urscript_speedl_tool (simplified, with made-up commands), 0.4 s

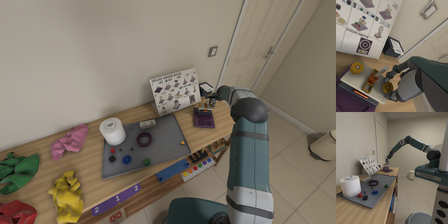R 329 652 718, -1 100 2, 23 -2 97, 3, tips 3 34 124, 29 58 126, 7 45 69. Base. Camera 780, 0 71 70, 100 0 0

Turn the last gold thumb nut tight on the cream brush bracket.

speedl(in_tool([0.000, 0.000, 0.001, 0.00, 0.00, 0.00]), a=5)
rq_move(255)
set_thumb([0.015, 0.000, -0.001])
set_index([-0.008, -0.004, -0.001])
set_middle([0.000, 0.000, 0.000])
set_base([0.000, 0.000, 0.000])
